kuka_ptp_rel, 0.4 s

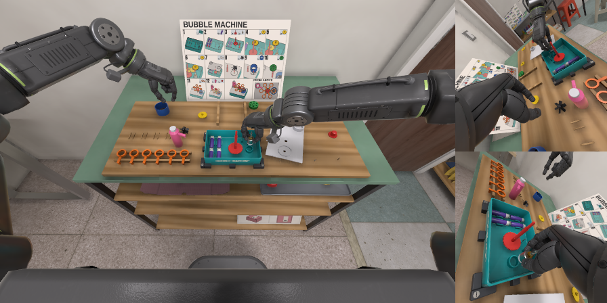R joints 105 42 -121 114 71 -32 33, 492 -75 81, 1 0 -100, 64 77 1, 12, tips 13 27 104, 20 52 105, 5 51 105, -8 34 48, -18 34 44. L joints 96 45 -97 75 125 -65 -55, 587 189 160, 0 0 -100, -22 98 0, 7, tips 12 -25 105, 13 -53 105, 5 -37 62, -8 -34 56, -18 -33 50. Torso joints 683. Base. Head 0 54. Camera 126 0 522, 58 0 -82, 0 -100 0

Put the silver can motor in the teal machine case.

R: PTP_REL {A1 -0.50, A2 -0.01, A3 -0.33, A4 -0.27, A5 0.27, A6 0.63, A7 -1.15}
R: GRIP(0.0)
L: PTP_REL {A1 0.04, A2 0.06, A3 -0.02, A4 0.15, A5 -0.04, A6 0.05, A7 0.09}
L: GRIP(7.4)
